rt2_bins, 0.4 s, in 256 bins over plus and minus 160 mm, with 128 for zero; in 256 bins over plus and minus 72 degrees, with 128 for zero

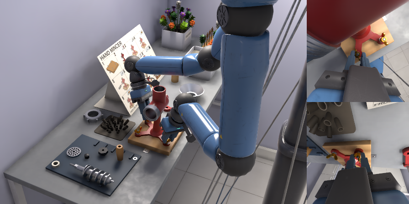R 461 -105 56, -40 23 -89, -3 -97 -23, 20. L 327 -8 56, 32 -19 -93, -65 -76 -7, 20. Base. Camera -39 945 901, 34 -76 -55, -91 -42 1

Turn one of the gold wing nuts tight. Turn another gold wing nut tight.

0 128 128 128 92 133 55 202 128 128 128 156 123 57 201 128 128 128
